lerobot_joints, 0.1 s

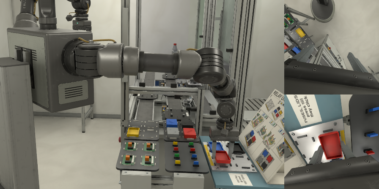R joints 91 47 -125 73 -58 10 75, 551 -480 34, 0 0 -100, -70 71 0, 55. L joints -19 142 49 127 -67 47 169, 375 292 437, 0 0 -100, 0 100 0, 110. Torso joints 937. Base. Camera -469 -1084 598, 66 71 -26, 74 -68 2
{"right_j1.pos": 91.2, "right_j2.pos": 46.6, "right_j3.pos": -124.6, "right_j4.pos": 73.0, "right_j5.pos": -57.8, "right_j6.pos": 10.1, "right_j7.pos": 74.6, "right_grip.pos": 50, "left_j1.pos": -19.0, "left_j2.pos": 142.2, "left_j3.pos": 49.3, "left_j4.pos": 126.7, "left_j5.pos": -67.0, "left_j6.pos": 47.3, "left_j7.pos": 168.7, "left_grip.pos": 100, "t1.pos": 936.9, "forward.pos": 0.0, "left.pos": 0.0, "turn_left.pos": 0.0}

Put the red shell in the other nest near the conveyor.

{"right_j1.pos": 89.8, "right_j2.pos": 46.2, "right_j3.pos": -124.5, "right_j4.pos": 72.0, "right_j5.pos": -56.7, "right_j6.pos": 9.9, "right_j7.pos": 74.3, "right_grip.pos": 41, "left_j1.pos": -19.0, "left_j2.pos": 142.2, "left_j3.pos": 49.3, "left_j4.pos": 126.7, "left_j5.pos": -67.0, "left_j6.pos": 47.3, "left_j7.pos": 168.7, "left_grip.pos": 100, "t1.pos": 936.9, "forward.pos": 0.0, "left.pos": 0.0, "turn_left.pos": 0.0}
